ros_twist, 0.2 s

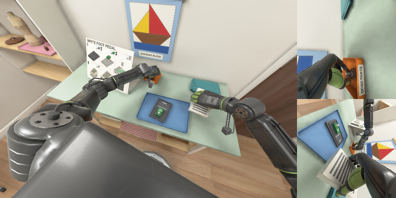R 505 -88 123, 59 -1 -81, -1 100 -1, 96, tips 15 -10 123, 20 102 125, 4 99 126, -13 99 123, -27 92 108. L 664 296 39, 41 44 -80, -74 67 -1, 5, tips 15 -30 124, 16 -58 125, 6 -44 72, -10 -40 64, -21 -39 58. Base. Head 28 54. Camera 88 34 590, 52 27 -81, 46 -89 0

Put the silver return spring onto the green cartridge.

right_twist: {linear: {x: 0.000, y: 0.000, z: 0.000}, angular: {x: 0.00, y: 0.00, z: 0.00}}
right_gripper: {position: 0.081}
right_thumb: {thumb_x: 0.000, thumb_y: 0.000, thumb_z: 0.000}
right_index: {index_x: 0.000, index_y: 0.000, index_z: 0.000}
right_middle: {middle_x: 0.000, middle_y: 0.000, middle_z: 0.000}
right_ring: {ring_x: 0.000, ring_y: 0.000, ring_z: 0.000}
right_little: {little_x: 0.000, little_y: 0.000, little_z: 0.000}
left_twist: {linear: {x: -0.003, y: 0.001, z: 0.009}, angular: {x: 0.00, y: 0.00, z: 0.00}}
left_gripper: {position: 0.000}
left_thumb: {thumb_x: 0.001, thumb_y: -0.007, thumb_z: -0.003}
left_index: {index_x: 0.000, index_y: 0.007, index_z: -0.002}
left_middle: {middle_x: 0.000, middle_y: -0.001, middle_z: -0.009}
left_ring: {ring_x: 0.000, ring_y: 0.000, ring_z: -0.009}
left_little: {little_x: 0.003, little_y: -0.003, little_z: -0.008}
cmd_vel: {linear: {x: 0.000, y: 0.000}, angular: {z: 0.00}}
head: {pan: 0.00, tilt: 0.00}
